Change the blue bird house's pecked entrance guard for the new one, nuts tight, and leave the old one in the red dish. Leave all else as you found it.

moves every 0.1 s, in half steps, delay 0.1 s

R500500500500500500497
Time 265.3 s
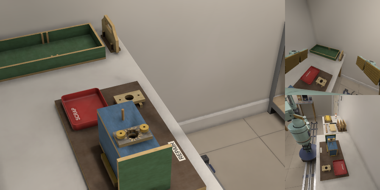C538 R530647583433543561572515568176e624515472

R498500496495502503500
R497502490488506508490
R494504483478512515500
R490506476467520523492
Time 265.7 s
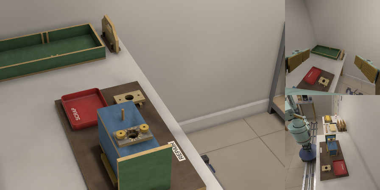C538 R530647581433545560574526563166e624515471

R489506468458526527500
R488506461450530531492
R487506460447532532500
R485508460447532532491
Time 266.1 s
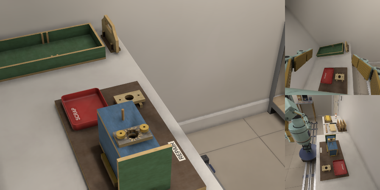C538 R527649573436550558574560530150e627514465

R485510460449532531500
R485510460449534531491
R485510460449536531500
R484510461448536530492
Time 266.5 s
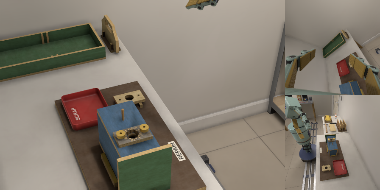C538 R524651565438557555558580483132e628514461

R484512461448536530500
R484514459449538527491
R484516459449540527500
R484516459449540527491
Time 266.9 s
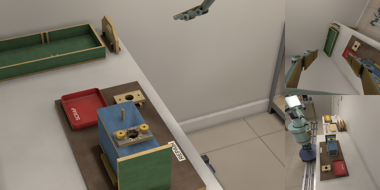C538 R521653556441564550528574439115e630514459

R485518460450540524500
R484518459451542522500
R483520460452542521492
R483522460454544520500
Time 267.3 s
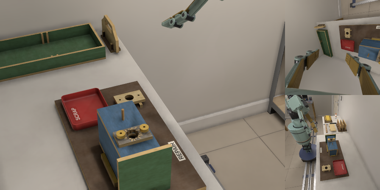C538 R518657548444570544492548413098e629514458

R484526457453546518492
R482528453453548518500
R482524458459542516491
R484516468471528509500
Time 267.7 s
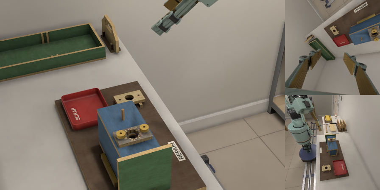C538 R516662541448577538456514411081e627514459

R488512475482518504500
R490508480486516502500
R491510482486518502500
R491510482487518504500
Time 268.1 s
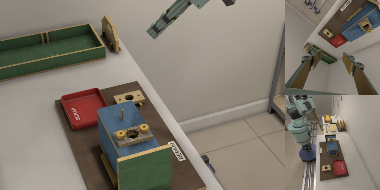C538 R514664537451580535444502417081e625514460

R492512479485520505492
R490518474476530505500
R487522469468540507483
R485528465466548508500
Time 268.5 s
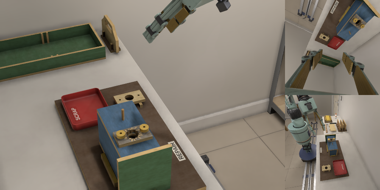C538 R513667533454583532430488429078e623514460

R488530461465550506500
R487534460463554507491
R484536461462556505500
R485536460462556505491
